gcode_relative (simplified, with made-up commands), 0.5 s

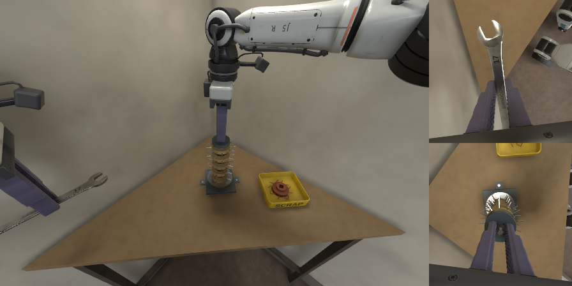R 525 -84 227, 0 0 -100, -96 26 0, 16. L 359 290 221, 0 0 -100, -80 -60 0, 17. Base. Camera 155 -12 506, 76 -11 -64, -14 -99 0

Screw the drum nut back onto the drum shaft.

T1 G91 G1 X0.0 Y0.0 Z0.0 A0.0 B-0.1 C-2.8 S26.9
T2 G91 G1 X0.0 Y0.0 Z0.0 A0.0 B0.0 C0.0 S0.0
